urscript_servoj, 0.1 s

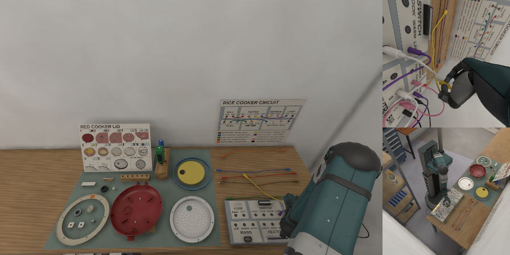R joints 33 61 130 -76 -70, 455 -289 121, 23 -82 -52, 96 27 0, 0, tips 18 35 107, 19 54 108, 7 45 63. Torso joints 780. Base. Camera 24 181 940, 74 8 -66, 10 -99 0
servoj([0.5776, 1.0577, 2.2650, -1.3259, -1.2185])
rq_move(255)
set_thumb([0.018, 0.035, 0.107])
set_index([0.019, 0.054, 0.108])
set_middle([0.007, 0.045, 0.063])
set_torso([0.780])
set_base([0.000, 0.000, 0.0000])

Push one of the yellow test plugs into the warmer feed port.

servoj([0.5809, 1.1458, 2.2053, -1.3491, -1.2206])
set_thumb([0.020, 0.057, 0.093])
set_index([0.023, 0.034, 0.093])
set_base([0.000, 0.000, -0.0003])
